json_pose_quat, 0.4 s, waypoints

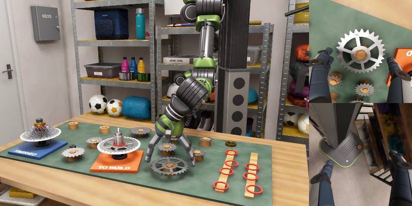R 91 -142 844, -4 56 -82, 63 65 42, 126, tips 0 -75 146, 12 74 147, -12 74 147. L 329 728 956, -1 0 -100, 97 -25 -1, 126, tips 0 74 146, 12 -73 147, -12 -73 146. Base. Camera 427 1541 1352, -6 -97 -24, -100 7 -2
{"right": {"position": [0.091, -0.142, 0.844], "rotation": [0.118, -0.314, -0.902, -0.272], "gripper": 0.126, "thumb": [0.000, -0.075, 0.146], "index": [0.012, 0.074, 0.147], "middle": [-0.012, 0.074, 0.147]}, "left": {"position": [0.329, 0.728, 0.956], "rotation": [0.004, -0.791, -0.611, 0.004], "gripper": 0.126, "thumb": [0.000, 0.074, 0.146], "index": [0.012, -0.073, 0.147], "middle": [-0.012, -0.073, 0.146]}, "base": [0.000, 0.000, 0.000]}

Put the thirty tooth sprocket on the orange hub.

{"right": {"rotation": [0.113, -0.309, -0.904, -0.273]}, "left": {"position": [0.329, 0.728, 0.942], "rotation": [0.006, -0.791, -0.611, 0.005], "thumb": [0.000, 0.074, 0.145], "index": [0.012, -0.073, 0.146]}}
